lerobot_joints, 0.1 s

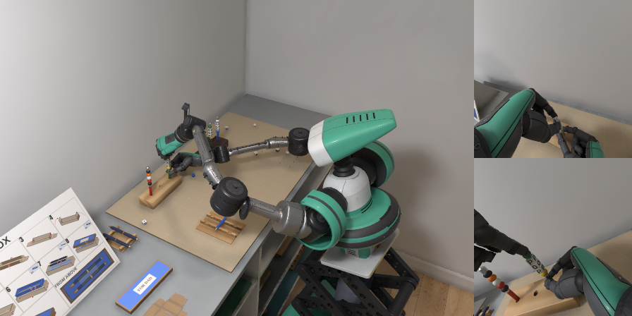R joints 107 -5 -93 53 43 -22 127, 719 260 75, 17 91 -37, 98 -18 1, 0, tips 17 37 125, 16 56 126, 6 45 63, -10 43 56, -22 42 51. L joints 139 42 -105 76 76 -78 92, 716 267 169, 30 -25 -92, -63 -78 1, 0, tips 15 -36 124, 16 -58 126, 7 -44 69, -10 -40 61, -21 -40 55. Torso joints 124. Base. Camera -311 1120 1092, 51 -63 -58, -78 -63 1
{"right_j1.pos": 107.0, "right_j2.pos": -5.1, "right_j3.pos": -92.7, "right_j4.pos": 52.6, "right_j5.pos": 43.2, "right_j6.pos": -22.5, "right_j7.pos": 127.5, "right_grip.pos": 0, "right_thumb_x.pos": 17.0, "right_thumb_y.pos": 36.8, "right_thumb_z.pos": 124.7, "right_index_x.pos": 16.0, "right_index_y.pos": 56.0, "right_index_z.pos": 125.6, "right_middle_x.pos": 6.4, "right_middle_y.pos": 44.8, "right_middle_z.pos": 63.0, "right_ring_x.pos": -9.9, "right_ring_y.pos": 42.5, "right_ring_z.pos": 56.1, "right_little_x.pos": -21.9, "right_little_y.pos": 42.0, "right_little_z.pos": 51.0, "left_j1.pos": 138.5, "left_j2.pos": 41.6, "left_j3.pos": -104.7, "left_j4.pos": 75.5, "left_j5.pos": 75.8, "left_j6.pos": -78.2, "left_j7.pos": 92.1, "left_grip.pos": 0, "left_thumb_x.pos": 15.2, "left_thumb_y.pos": -36.1, "left_thumb_z.pos": 124.1, "left_index_x.pos": 15.8, "left_index_y.pos": -57.7, "left_index_z.pos": 125.7, "left_middle_x.pos": 6.6, "left_middle_y.pos": -44.0, "left_middle_z.pos": 69.4, "left_ring_x.pos": -9.5, "left_ring_y.pos": -39.7, "left_ring_z.pos": 61.4, "left_little_x.pos": -20.5, "left_little_y.pos": -39.8, "left_little_z.pos": 55.2, "t1.pos": 124.2, "forward.pos": 0.0, "left.pos": 0.0, "turn_left.pos": 0.0}

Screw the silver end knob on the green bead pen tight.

{"right_j1.pos": 107.2, "right_j2.pos": -5.0, "right_j3.pos": -92.7, "right_j4.pos": 52.7, "right_j5.pos": 43.4, "right_j6.pos": -22.6, "right_j7.pos": 127.4, "right_grip.pos": 0, "right_thumb_x.pos": 20.3, "right_thumb_y.pos": 55.6, "right_thumb_z.pos": 117.8, "right_index_x.pos": 19.1, "right_index_y.pos": 39.3, "right_index_z.pos": 118.8, "right_middle_x.pos": 6.4, "right_middle_y.pos": 44.9, "right_middle_z.pos": 63.0, "right_ring_x.pos": -10.1, "right_ring_y.pos": 42.8, "right_ring_z.pos": 56.1, "right_little_x.pos": -21.4, "right_little_y.pos": 41.5, "right_little_z.pos": 51.2, "left_j1.pos": 139.4, "left_j2.pos": 42.6, "left_j3.pos": -105.3, "left_j4.pos": 75.6, "left_j5.pos": 77.9, "left_j6.pos": -75.8, "left_j7.pos": 88.5, "left_grip.pos": 0, "left_thumb_x.pos": 16.3, "left_thumb_y.pos": -44.4, "left_thumb_z.pos": 121.4, "left_index_x.pos": 17.8, "left_index_y.pos": -48.7, "left_index_z.pos": 122.7, "left_middle_x.pos": 6.6, "left_middle_y.pos": -43.9, "left_middle_z.pos": 66.4, "left_ring_x.pos": -9.5, "left_ring_y.pos": -39.7, "left_ring_z.pos": 58.4, "left_little_x.pos": -20.5, "left_little_y.pos": -39.7, "left_little_z.pos": 53.2, "t1.pos": 123.2, "forward.pos": 0.0, "left.pos": -0.1, "turn_left.pos": 0.0}
